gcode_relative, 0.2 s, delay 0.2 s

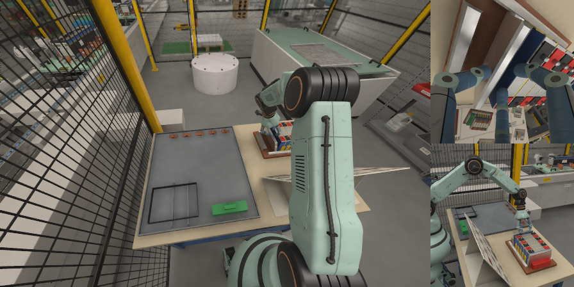R 565 -204 113, 0 -42 -91, -3 -91 42, 35, tips 0 -25 147, 24 12 147, -21 12 147. Base. Camera 44 200 705, 63 -9 -77, -14 -99 0

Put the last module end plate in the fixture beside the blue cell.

G91 G1 X-0.1 Y-6.8 Z2.1 A-2.1 B0.1 C0.0 S33.3
M100 (index) -2.6 -3.0 -1.2
